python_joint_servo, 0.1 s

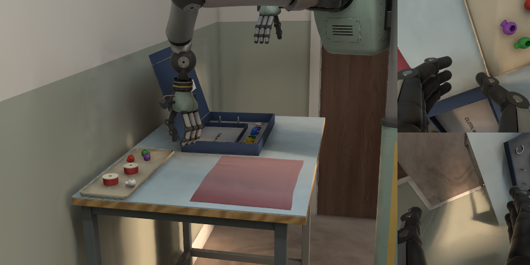R joints 132 48 -130 105 -76 24 51, 513 -318 299, 0 0 -100, 0 100 0, 126, tips 0 -75 145, 23 74 147, 0 74 147, -23 74 147. L joints 97 57 -123 110 -66 -9 -46, 459 349 70, 2 8 -100, 99 -12 1, 36, tips 0 27 145, 23 -26 147, 0 -26 147, -23 -26 147. Torso joints 782. Base. Camera -499 1568 535, 57 -77 -28, -81 -58 -4
right.servo_j([2.304, 0.829, -2.265, 1.840, -1.332, 0.422, 0.893])
right.gripper.move(0.126)
right.move_thumb(0.000, -0.075, 0.145)
right.move_index(0.023, 0.074, 0.147)
right.move_middle(0.000, 0.074, 0.147)
right.move_ring(-0.023, 0.074, 0.147)
left.servo_j([1.701, 0.992, -2.144, 1.914, -1.153, -0.154, -0.803])
left.gripper.move(0.036)
left.move_thumb(0.000, 0.027, 0.145)
left.move_index(0.023, -0.026, 0.147)
left.move_middle(0.000, -0.026, 0.147)
left.move_ring(-0.023, -0.026, 0.147)
torso.move(0.782)
base.move(0.000, 0.000, 0.000)

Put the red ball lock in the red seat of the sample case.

right.servo_j([2.304, 0.829, -2.266, 1.840, -1.333, 0.422, 0.892])
left.servo_j([1.653, 1.011, -2.087, 1.695, -1.118, -0.083, -0.712])
left.move_index(0.023, -0.026, 0.146)
base.move(0.000, 0.000, 0.001)
